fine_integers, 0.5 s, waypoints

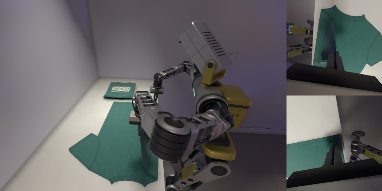R 353 -317 65, 6 1 -100, -98 -17 -7, 4. L 358 187 170, 2 1 -100, 99 16 2, 3. Base. Camera 243 683 685, 18 -85 -50, -97 -22 2
35286,-31705,6483,-23608,19908,-621,417,35811,18739,16951,20217,23879,306,296,0,0,0

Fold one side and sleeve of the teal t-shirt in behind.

37154,-31369,5691,-25122,21187,2090,111,40227,19480,13098,21052,24840,-2396,186,-10,1,0
